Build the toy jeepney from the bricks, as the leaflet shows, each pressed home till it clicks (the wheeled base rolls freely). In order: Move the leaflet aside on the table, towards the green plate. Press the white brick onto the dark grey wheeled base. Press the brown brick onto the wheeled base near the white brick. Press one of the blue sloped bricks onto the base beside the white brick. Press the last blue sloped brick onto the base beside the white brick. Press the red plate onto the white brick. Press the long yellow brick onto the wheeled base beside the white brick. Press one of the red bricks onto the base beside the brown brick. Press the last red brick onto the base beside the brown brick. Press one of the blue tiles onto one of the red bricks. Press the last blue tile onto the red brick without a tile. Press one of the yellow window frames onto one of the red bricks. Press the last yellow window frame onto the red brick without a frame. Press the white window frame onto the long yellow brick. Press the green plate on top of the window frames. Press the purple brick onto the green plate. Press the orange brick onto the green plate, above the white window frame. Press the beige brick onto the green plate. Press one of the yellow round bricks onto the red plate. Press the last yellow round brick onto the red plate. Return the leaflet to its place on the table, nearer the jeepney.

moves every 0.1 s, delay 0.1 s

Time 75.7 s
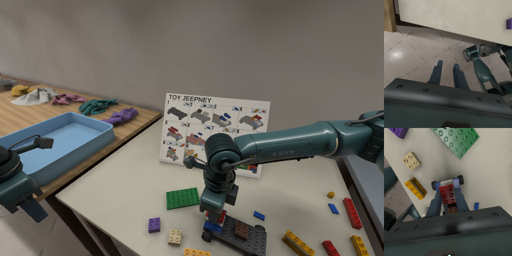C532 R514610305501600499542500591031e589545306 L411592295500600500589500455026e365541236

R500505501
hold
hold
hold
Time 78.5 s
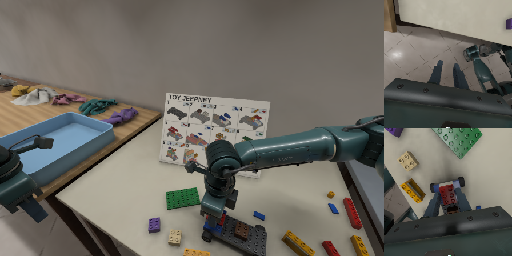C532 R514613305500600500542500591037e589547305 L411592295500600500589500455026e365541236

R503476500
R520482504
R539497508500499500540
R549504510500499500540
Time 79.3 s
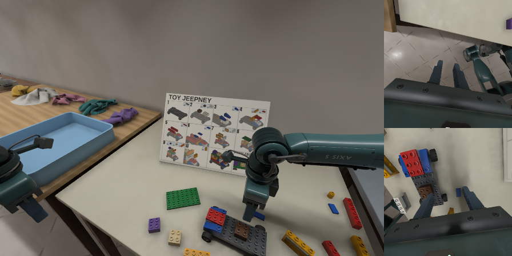C532 R544609311500600500540500592077e615546286 L411592295500600500589500455026e365541236

R549504511499498500500
R549504511500498499500
R549505510
R549505510500499500500
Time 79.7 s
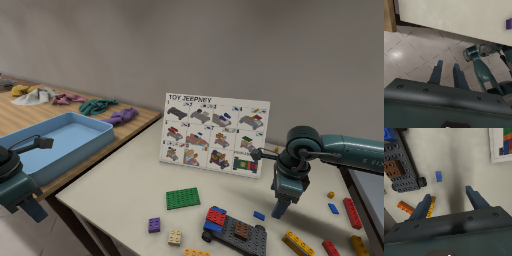C532 R565611316500600500538500593082e625547271 L411592295500600500589500455026e365541236

R549504510500498500500
R549504510
R545504509500499500500
R529503506500499500500
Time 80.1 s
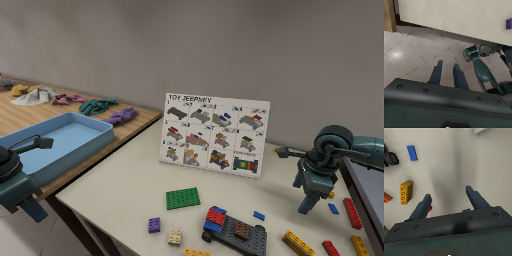C532 R585613320500600500536500593082e629548260 L411592295500600500589500455026e365541236

R511501503
hold
hold
B499500500
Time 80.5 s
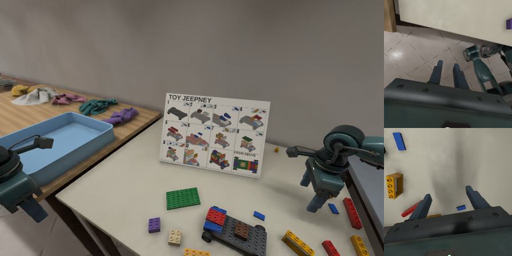C532 R588613321500600500535500594082e630548259 L411592295500600500589500455026e365541236

B492496500
B480489499
B466481498
B456476498
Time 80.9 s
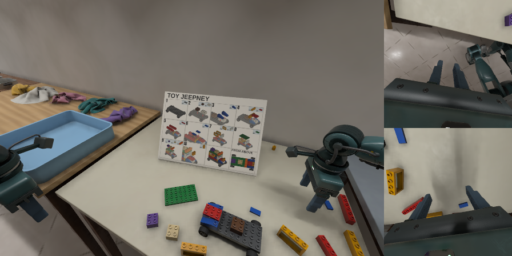C532 R588613321500600500535500594082e630548259 L411592295500600499589500455026e365540236

B451473498
B452474498
B459477498
B470484498
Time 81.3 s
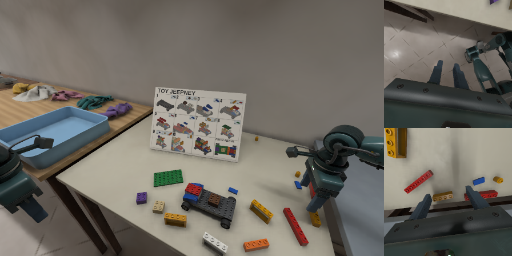C532 R588613321500600500535500594082e629548260 L411592296500600500589500455026e365541237

B484491499
hold
hold
hold
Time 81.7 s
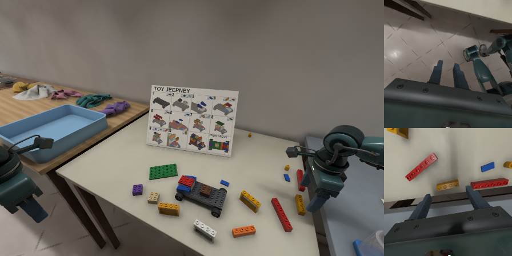C532 R588613321500600500535500594082e630548259 L411592295500600500589500455026e365541236

hold
hold
hold
R501516499
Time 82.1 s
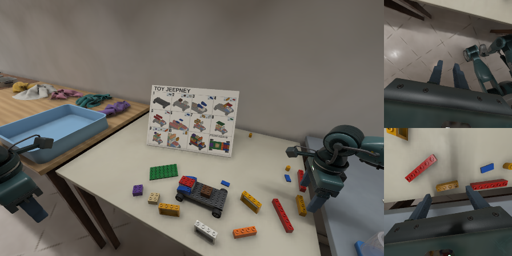C532 R588613321500600500535500594082e630548259 L411592295500600500589500455026e365541236

R502530498
R501529498
R500518499
R500509500
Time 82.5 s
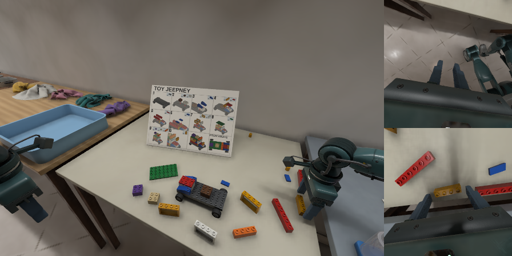C532 R588624320500600500535500594082e629549260 L411592295500600500589500455026e365541236

R500505500
hold
hold
R500500500500500500460
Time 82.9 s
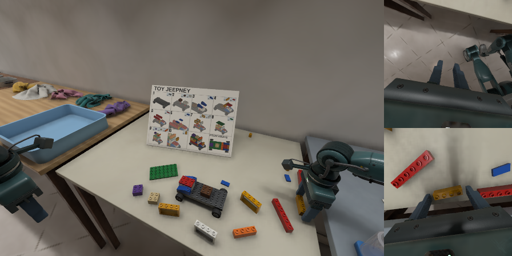C532 R588625320500600500535500594082e629550260 L411592295500600500589500455026e365541236

R500500500500500500460
R500500500500500500460
R500500500500500500460
R500500500500500500490
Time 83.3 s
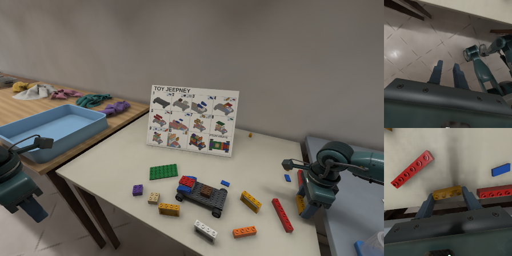C532 R588625320500600500535500594063e629550260 L411592295500600500589500455026e365541236

R500500500500500500490
R500500500500500500490
hold
hold
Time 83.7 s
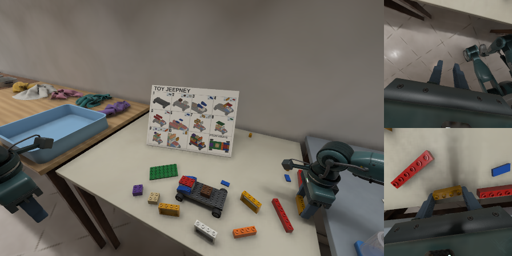C532 R588625320500600500535500594063e629550260 L411592295500600500589500455026e365541236

hold
hold
R485486502
R468474504500501500500
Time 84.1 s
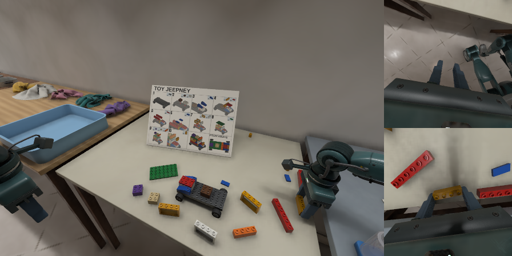C532 R586623320500600500535500594063e629550261 L411592295500600500589500455026e365541236

R455474506
R450482507500501500500
R447486507500501500500e480496539
R445487507500501500500
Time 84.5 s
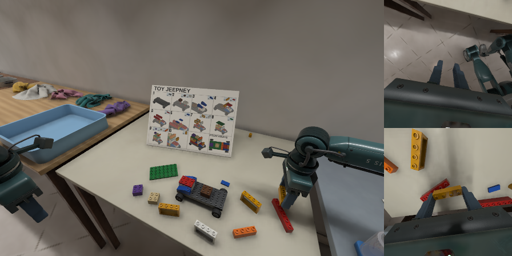C532 R566614323500600500537500593063e623548275 L411592295500600500589500455026e365541236

R446487507500501500500
R446488507500502500500
R446488507
R446489507
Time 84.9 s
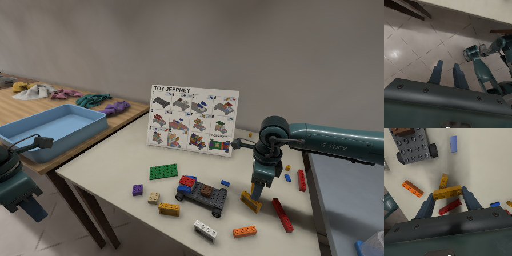C532 R543609325501600499539500592063e609547292 L411592295500600500589500455026e365540236

R446489507501501501500
R446490507e457494529
R446490507500501500500e453491527
R447493507500501500500
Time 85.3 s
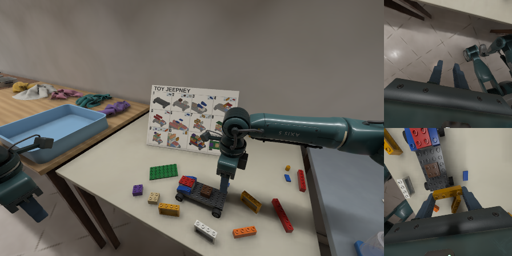C532 R519604328500600500540500592063e590545305 L411592295500600500589500455026e365541236

R451502506
R459509505501501501500
R476509503
R491504501
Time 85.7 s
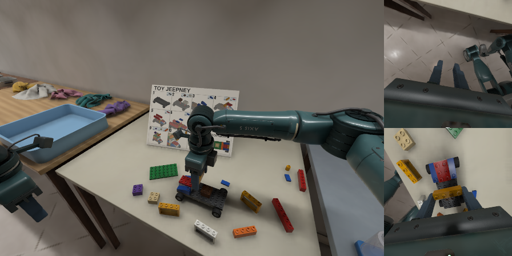C532 R503606330500600500541500591063e575546310 L411592295500600500589500455026e365540236

R499501500500500500500
hold
hold
R501504500500500501500
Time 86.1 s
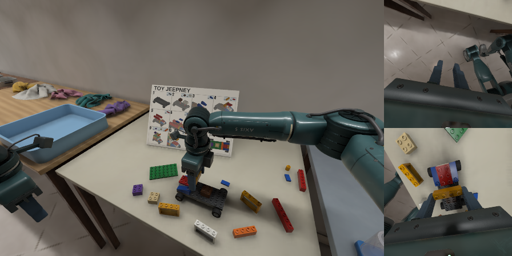C532 R502606330500600500541500591063e575546310 L411592295500600500589500455026e365540236

R501510500
R501519500
R501523501
R500517500
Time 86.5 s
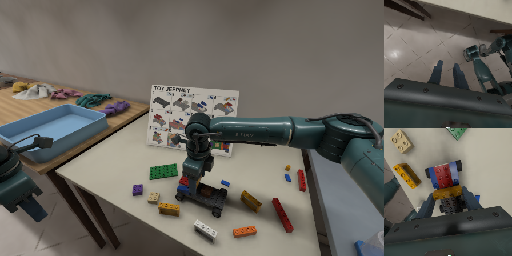C532 R503613330499600500541500591063e575550310 L411592295500600500589500455026e365540236

R500508500
hold
hold
hold
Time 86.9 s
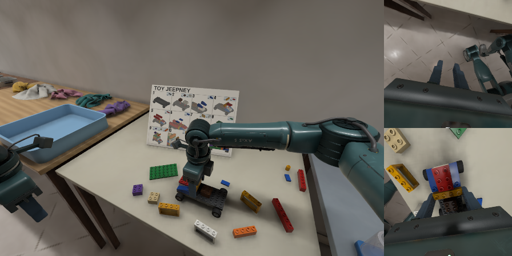C532 R503615330499600500541500591063e575551310 L411592295500600500589500455026e365541236

R499500500
R498500501
R499502501
R500504500
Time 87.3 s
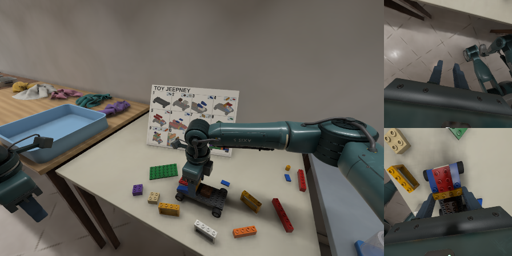C532 R502615330499600500541500591063e575551310 L411592295500600500589500455026e365541236

R500509500
R500514500
R501514500
R502511499
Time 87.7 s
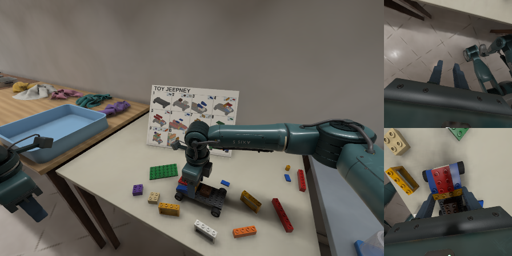C532 R502617331498600500542501591063e574552311 L411592296500600500589500455026e365541237

R502506499
R503501499
R502500499
R501500500500500500500
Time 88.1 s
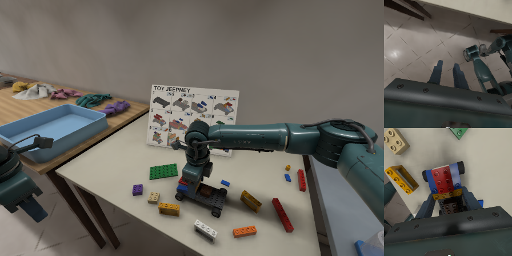C532 R502617330499600500542501591063e575552310 L411592295500600500589500455026e365540236

R500500500
hold
R500500500500500500510
R500500500500500500507
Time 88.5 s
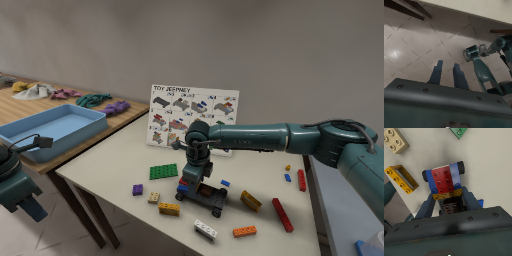C532 R502617330499600500542501591068e575552310 L411592295500600500589500455026e365540236

hold
hold
hold
hold
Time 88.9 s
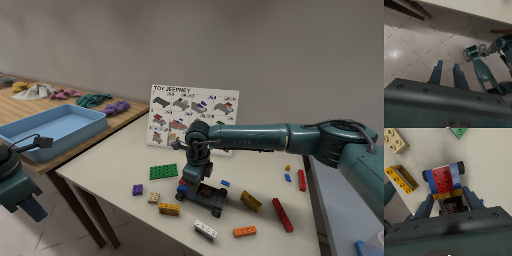C532 R502617330499600500542501591070e575552310 L411592295500600500589500455026e365540236

R500481500
R503466499500502500500
R521474493500511500500
R540494485500520500465
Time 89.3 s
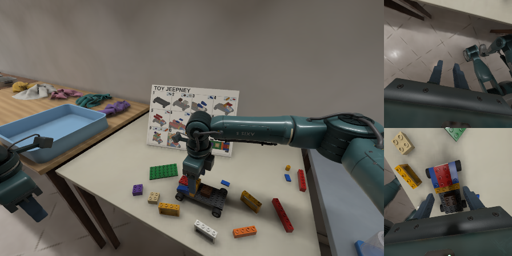C532 R506607329499600500547500588070e579547309 L411592295500600500589500455026e365541236

R551504483500525500500
R552505482499527500500
R552505482499527500500
R552505482500526499500
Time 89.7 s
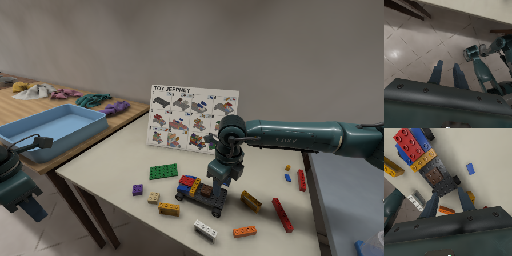C532 R527609322499600500577501564037e600548299 L411592295500600500589500455026e365540236

R551505482500526499500e543498465
R551505482499526500500e540498461
R551505483499526500500e537499458
R552505482499525499500
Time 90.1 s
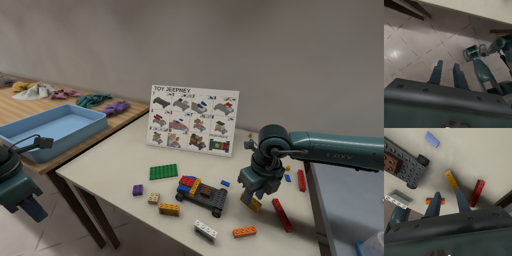C532 R549611315499600500595501530035e617548283 L411592295500600500589500455026e365541236

R552505482500524499500
R548504483500520500500
R530503489499512500500
hold
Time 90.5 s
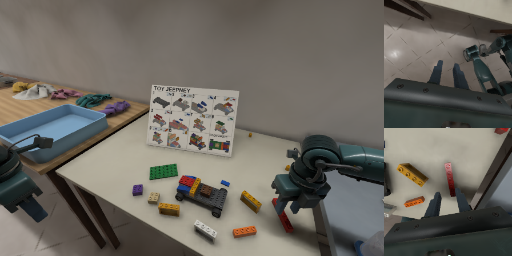C532 R568613308499600500600501502035e628548264 L411592295500600500589500455026e365541236

hold
hold
R500510502
R500521504
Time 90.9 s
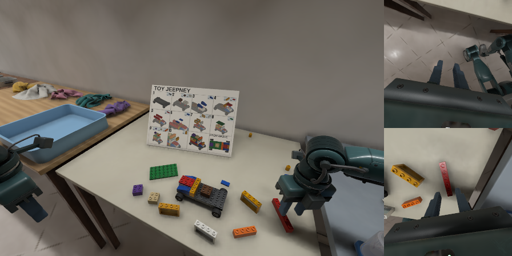C532 R568614309500600500600500502035e628549264 L411592295500600500589500455026e365541236

R500526503
R500524502501501500500
R500517500
R501508500
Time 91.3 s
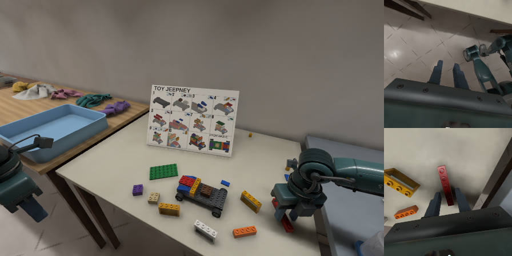C532 R568624309500600500600500501035e627551266 L411592295500600500589500455026e365541236

hold
R500501500
R500500500500500500466
R500500500
